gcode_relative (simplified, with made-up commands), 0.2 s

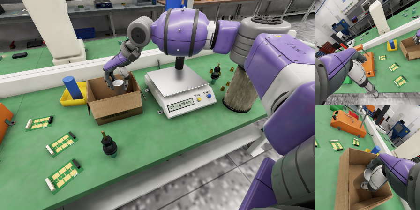R 601 -248 841, 0 0 -100, 82 57 0, 35, tips 17 21 124, 23 72 126, 5 71 125, -12 64 121. L 471 120 1102, 0 0 -100, -100 0 0, 96, tips 15 12 123, 21 -106 124, 4 -106 125, -13 -107 122. Camera 186 -57 1156, 52 -50 -69, -69 -72 0

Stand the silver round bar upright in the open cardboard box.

T1 G91 G1 X-0.3 Y0.4 Z-28.1 A0.0 B0.0 C0.0 S19.9
